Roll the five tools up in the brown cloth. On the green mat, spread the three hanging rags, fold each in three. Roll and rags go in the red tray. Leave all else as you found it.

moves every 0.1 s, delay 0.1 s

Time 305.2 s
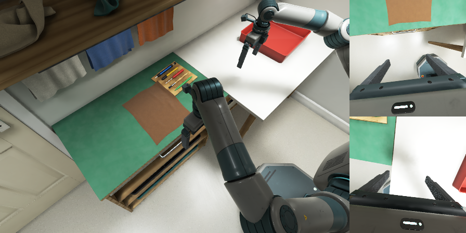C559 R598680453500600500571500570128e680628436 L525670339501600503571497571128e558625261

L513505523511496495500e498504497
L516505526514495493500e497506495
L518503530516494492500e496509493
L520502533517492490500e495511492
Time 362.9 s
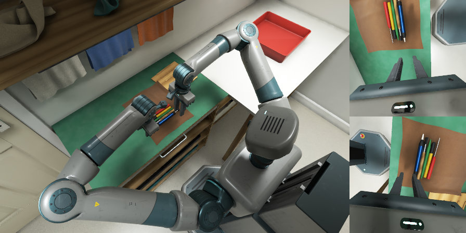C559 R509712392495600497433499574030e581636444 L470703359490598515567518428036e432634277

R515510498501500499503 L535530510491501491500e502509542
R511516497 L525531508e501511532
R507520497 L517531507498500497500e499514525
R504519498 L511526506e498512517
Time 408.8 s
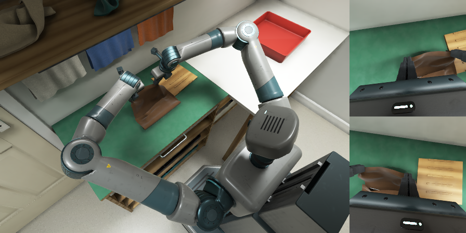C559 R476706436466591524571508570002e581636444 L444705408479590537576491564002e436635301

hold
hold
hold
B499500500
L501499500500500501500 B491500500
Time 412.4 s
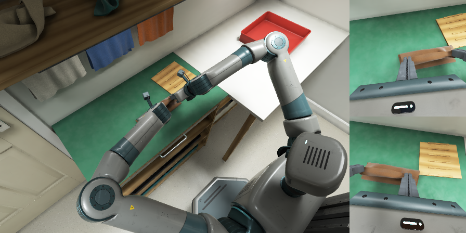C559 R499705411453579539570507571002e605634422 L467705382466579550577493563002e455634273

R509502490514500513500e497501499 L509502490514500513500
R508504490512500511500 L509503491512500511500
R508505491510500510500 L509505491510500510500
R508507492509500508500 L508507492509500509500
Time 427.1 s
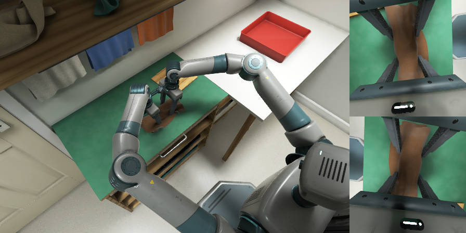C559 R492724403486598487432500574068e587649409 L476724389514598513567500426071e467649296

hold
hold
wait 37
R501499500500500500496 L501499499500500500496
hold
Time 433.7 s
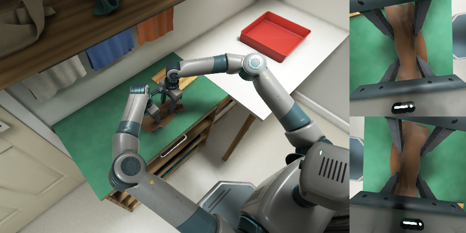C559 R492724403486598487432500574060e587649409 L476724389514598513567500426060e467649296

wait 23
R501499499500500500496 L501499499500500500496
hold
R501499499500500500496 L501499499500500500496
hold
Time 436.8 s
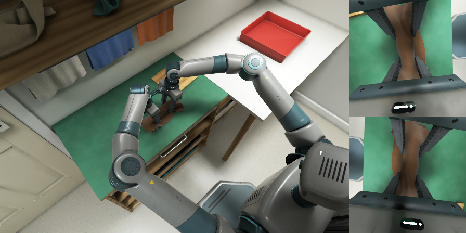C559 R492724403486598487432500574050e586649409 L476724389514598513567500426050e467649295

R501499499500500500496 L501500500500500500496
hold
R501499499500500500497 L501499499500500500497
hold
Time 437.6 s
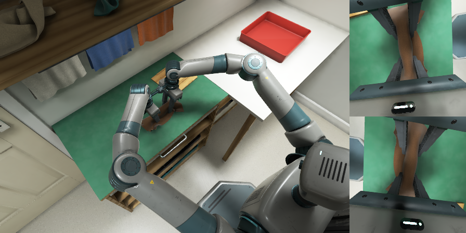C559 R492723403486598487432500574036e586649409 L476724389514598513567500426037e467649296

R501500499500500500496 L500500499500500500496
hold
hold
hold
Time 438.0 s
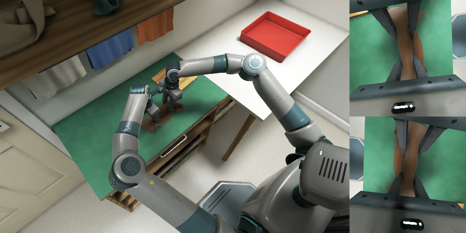C559 R492723403486598487432500574035e586649409 L476724389514598513567500426037e467649295

hold
hold
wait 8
R501499500
R501497500 L500497499
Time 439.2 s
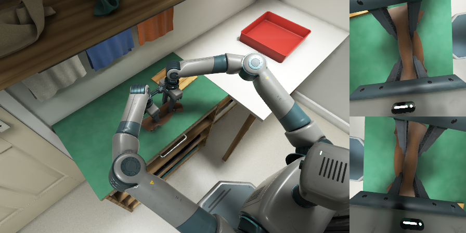C559 R492723403486598487432500574035e587649409 L476724389514598513567500426037e467649295

R501494500 L500494499
R501490500 L501490499e504495503
R501486500 L501486499
R501484500501501500506e498492495 L501484500
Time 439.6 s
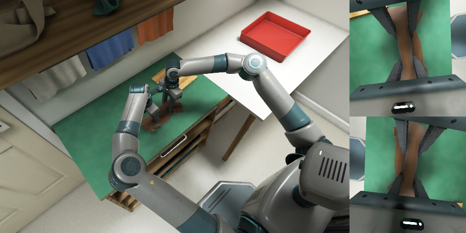C559 R492721403486598487432500573033e586649409 L476722389514598513567500426036e468648295

R501483499501500500506e498492495 L502482500500500500496
R501479499501500501506e499489495 L502479500501500501500
R501475499502500502506 L501475500502500502496
R501470499503500503506 L501470499503500503500
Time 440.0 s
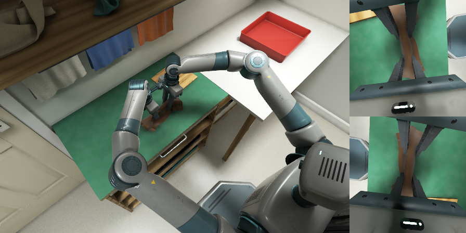C559 R492715404486598488433499574024e587645407 L476716389513598513567501426025e469645295

R501467499504500504506 L501468499504500503496
R501467499504500504506 L501467499504500503500
R501469499504500503506 L501468500504500503496e505484494
R501478499502500502506 L501478499
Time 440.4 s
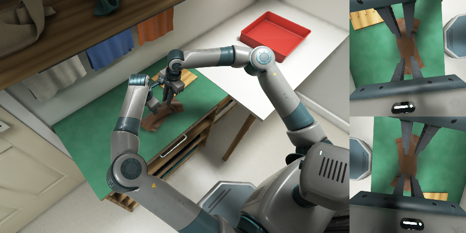C559 R492705403481598492433493574016e590639406 L476705389510598518567507426017e469640292

R501488499501500501506 L501488499501500502496
R501496499500500501506
R501500500500500500506 L501499500500500500497
R501500500500500500506 L501499500
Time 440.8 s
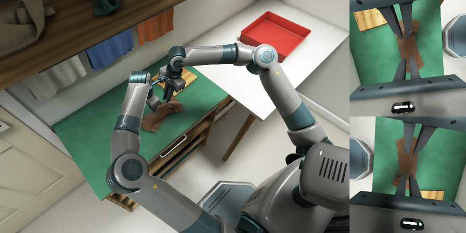C559 R492701403480598494433491574008e591636406 L476701389508598519567509426009e471636291

R501499499500500500506 L501499499501500500497
R501499499500500500506
R501499499500500500506 L501499499500500500497
R501499499500500500506
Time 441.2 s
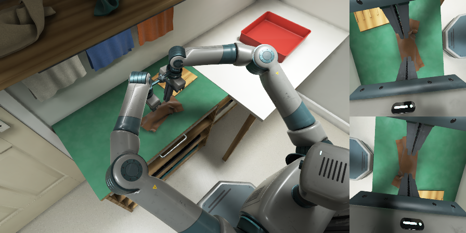C559 R492701403480598494433491574000e591636406 L476701389508598520567509426000e470636290

R501499500500500500490
hold
R501499499
hold
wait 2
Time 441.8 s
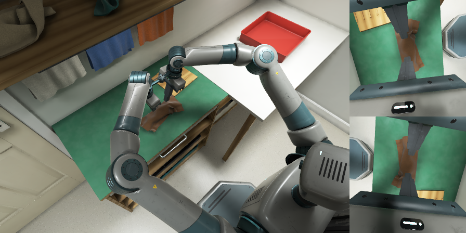C559 R492701403480598493433491574000e591636406 L476701389508598519567509426000e470636291

hold
R506503506501500498511 L495503495498500501511
R512508513502500494533 L488508489495500503533
R519515522503501490500 L479515482490499504500
R524520528504501487513 L473519478487499505513
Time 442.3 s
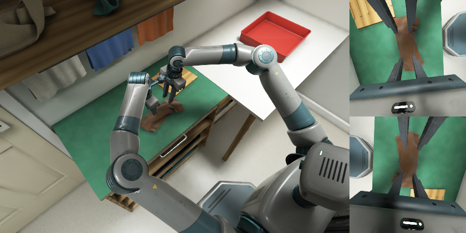C559 R494703406484599495433493574033e591637406 L474703387507599516567508426033e470636291

R524523528504501487500e489511499 L473523478487499506500e503509512
R521525524504500489500e490512499 L477525481489500505500e502509511
R514525515503500493500e493513501 L486524487
R508523507e495514503 L494523492497500502500
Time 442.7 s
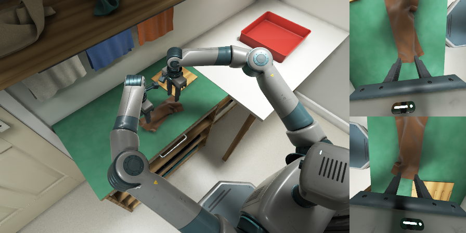C559 R501711415498600499433499574046e588640406 L465711380501600502567501426047e470639293

R504519502e496512503 L498519496
R502515500e497509502 L500515498
R502509500 L501508499
R501504499
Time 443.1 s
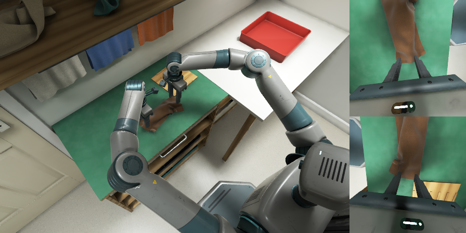C559 R503718416500600500433500574046e588643407 L464718379500600500567500426047e469642294

hold
hold
hold
L501500500
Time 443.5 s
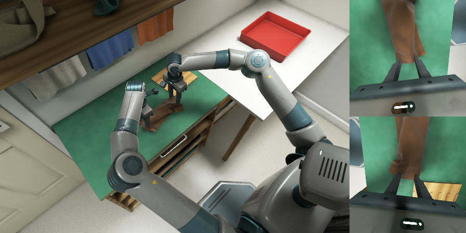C559 R503719416500600500433500574046e588643407 L464718379500600500567500426047e469642294

R501501500 L501502500
R501503500 L501503500
R501504500 L501504499
R501504499 L501504499
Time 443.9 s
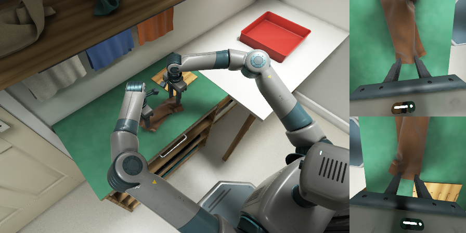C559 R503719416500600500433500574046e587644407 L464719379500600500567500426047e469642294

R501504499 L501504499
R501504499 L501504499
R501504500 L501505499
R501505500 L501505499
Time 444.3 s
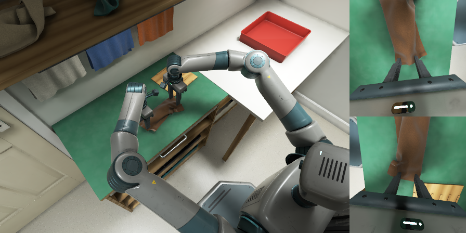C559 R503721416500600500433500574046e587645408 L464721379500600500567500426047e469643294

R501505500 L501505500
R501505499 L500504500
R501504499 L500504499
R501503499 L501503499
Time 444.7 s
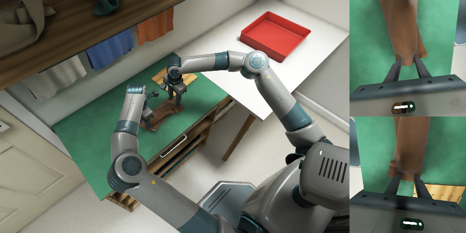C559 R503723416500600500433500574046e587646408 L464723379500600500567500426047e468644294

R501502499 L501502499
hold
hold
hold
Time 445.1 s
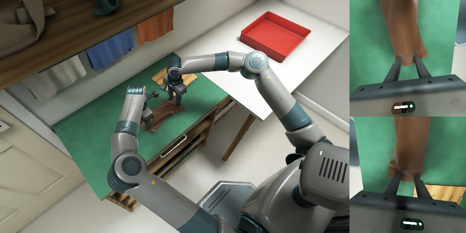C559 R503724416500600500433500574046e587646408 L464724379500600500567500426046e468645294

hold
hold
hold
hold
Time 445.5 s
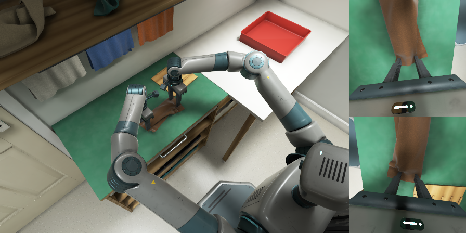C559 R503724416500600500433500574046e587646408 L464724379500600500567500426047e468645294

hold
hold
R501501500 L501501500
R501502500 L501502500
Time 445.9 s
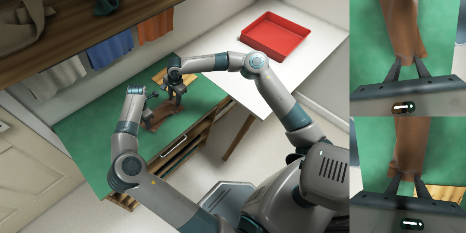C559 R503724416500600500433500574046e587646408 L464724379500600500567500426047e468645294

hold
R501502500
L500502499
R501502500500500500494 L500502499499500500494
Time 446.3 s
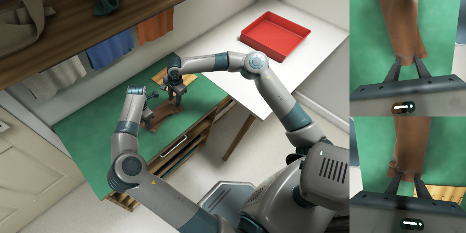C559 R503724416500600500433500574046e587647408 L464724379500600500567500426047e468645294

hold
R500502500 L501503500
R500503500 L501503500500500500500
hold
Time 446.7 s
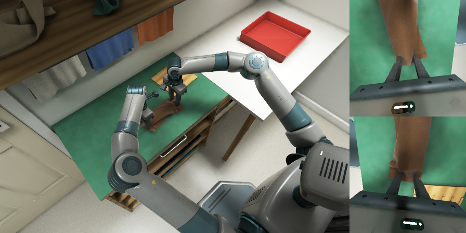C559 R503724416500600499433500574040e587647408 L464724379500600500567500426041e468645295

hold
R501502500500500500494 L500502500500500500494
hold
R501503501 L500503500
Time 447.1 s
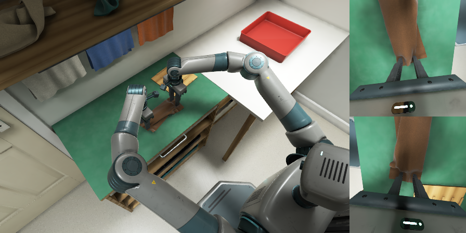C559 R503724416500600499433501574035e587647408 L464724379500600500567500426035e468645294

hold
R500503501501500500494 L501503499500500500494
hold
R500503500501500500494 L501502499499500500493
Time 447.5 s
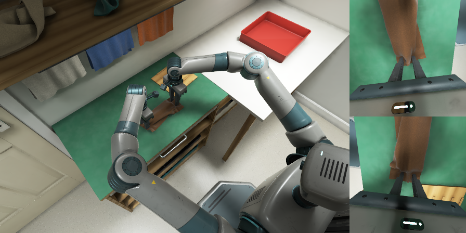C559 R503724416500600499433501574029e587647408 L464724379500600500567500426030e468645294

hold
R501503501500500500493 L500503500500500500494
L500503500500500500500
R501503500500500500494 L500503499500500500493
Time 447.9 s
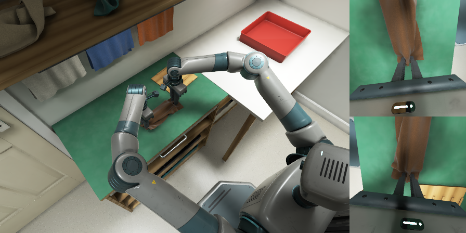C559 R503724416500600499433501574017e587647408 L464724379500600500567500426019e468645295

hold
R500502500501500500496 L501503499500500500495
hold
R500503500 L501503499499500500494
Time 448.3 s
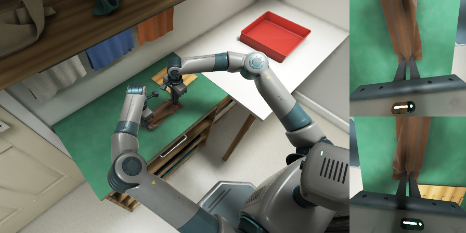C559 R503724416500600500433500574008e587647409 L464724379500600501567500426011e468645294

L501503499499500500494
hold
hold
hold
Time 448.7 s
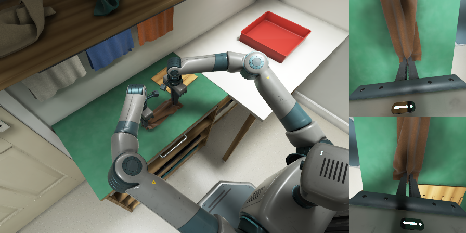C559 R503724416500600500433500574008e587647408 L464724379500600500567500426006e468645295

L500503499500500500490
hold
hold
hold
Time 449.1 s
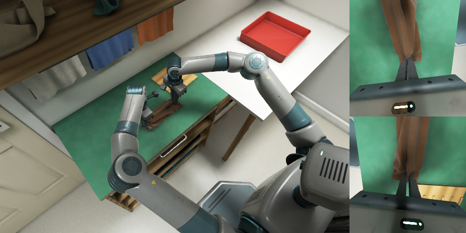C559 R503724416500600500433500574008e587647408 L464724379500600500567500426005e468645294

hold
hold
hold
R501502500
hold
R501503500
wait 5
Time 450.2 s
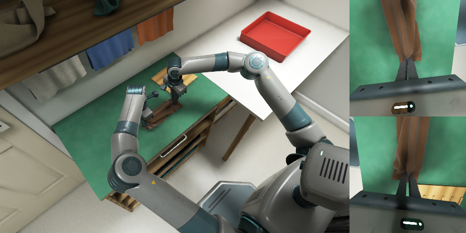C559 R503724416500600500433500574008e587647408 L464724379500600500567500426005e468645294

hold
hold
hold
hold
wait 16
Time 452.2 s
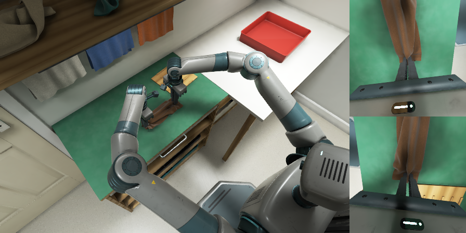C559 R503724416500600500433500574008e587647408 L464724379500600500567500426005e468645294

hold
hold
hold
hold
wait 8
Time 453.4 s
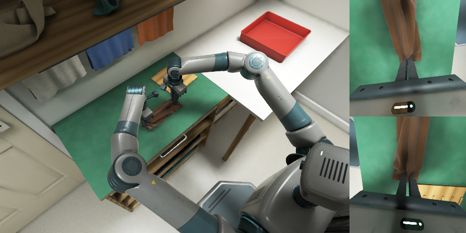C559 R503724416500600500433500574008e587647408 L464724379500600500567500426005e468645294

hold
hold
hold
hold
hold
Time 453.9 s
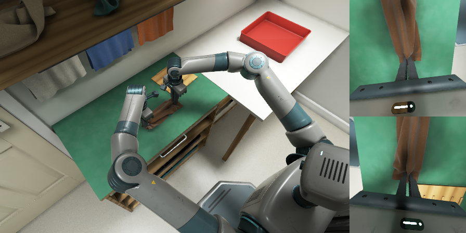C559 R503724416500600500433500574008e587647408 L464724379500600500567500426005e468645294

hold
hold
hold
hold
hold
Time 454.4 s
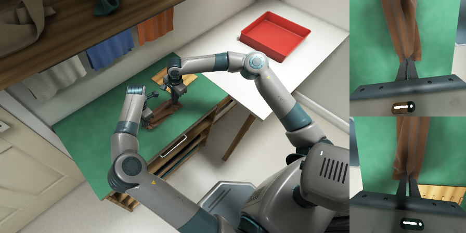C559 R503724416500600500433500574008e587647408 L464724379500600500567500426005e468645294

hold
hold
hold
hold
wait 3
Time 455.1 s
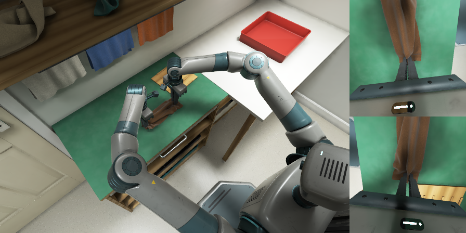C559 R503724416500600500433500574008e587647408 L464724379500600500567500426005e468645294

hold
hold
hold
hold
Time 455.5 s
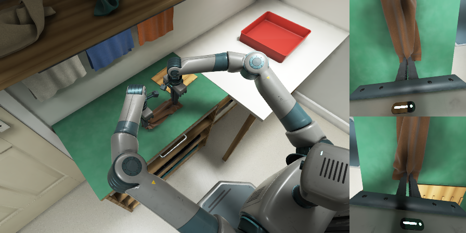C559 R503724416500600500433500574008e587647408 L464724379500600500567500426005e468645294

hold
hold
hold
hold
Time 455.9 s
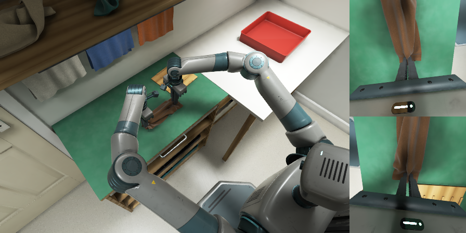C559 R503724416500600500433500574008e587647408 L464724379500600500567500426005e468645294

hold
hold
hold
hold
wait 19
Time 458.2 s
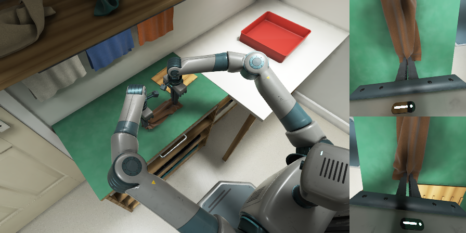C559 R503724416500600500433500574008e587647408 L464724379500600500567500426005e468645294

hold
hold
hold
hold
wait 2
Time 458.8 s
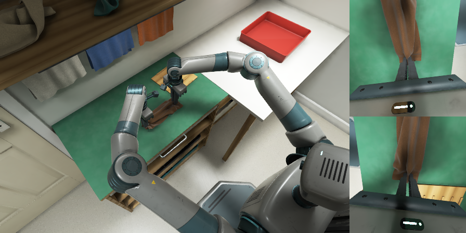C559 R503724416500600500433500574008e587647408 L464724379500600500567500426005e468645294

hold
hold
hold
hold
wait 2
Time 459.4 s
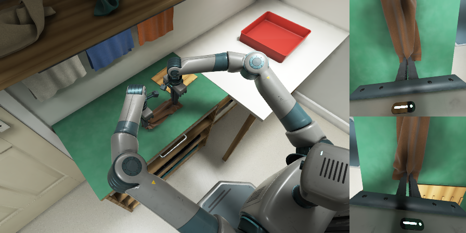C559 R503724416500600500433500574008e587647408 L464724379500600500567500426005e468645294

hold
hold
hold
hold
hold
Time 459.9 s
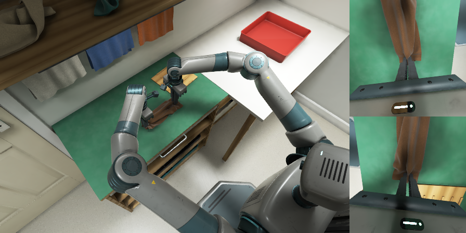C559 R503724416500600500433500574008e587647408 L464724379500600500567500426005e468645294

hold
hold
hold
hold
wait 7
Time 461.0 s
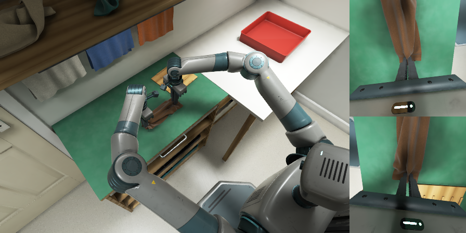C559 R503724416500600500433500574008e587647408 L464724379500600500567500426005e468645294

hold
hold
hold
hold
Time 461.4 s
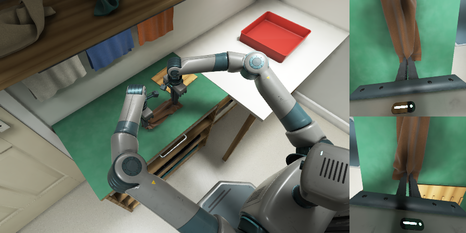C559 R503724416500600500433500574008e587647408 L464724379500600500567500426005e468645294

hold
hold
hold
hold
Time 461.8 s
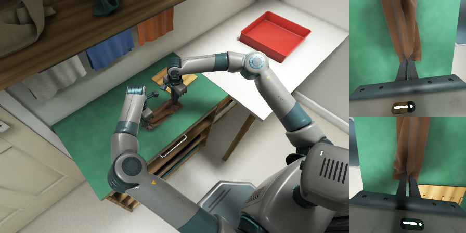C559 R503724416500600500433500574008e587647408 L464724379500600500567500426005e468645294

hold
hold
hold
hold
hold
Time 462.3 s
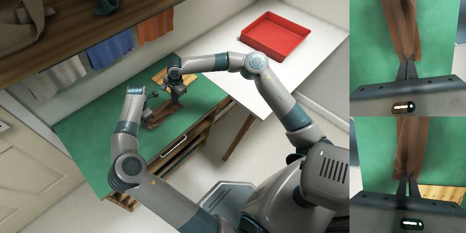C559 R503724416500600500433500574008e587647408 L464724379500600500567500426005e468645294

hold
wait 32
R500500500
hold
hold
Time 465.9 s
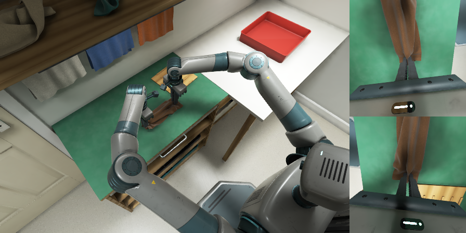C559 R503724416500600500433500574008e587647408 L464724379500600500567500426005e468645294

R501500500
hold
hold
R500500499
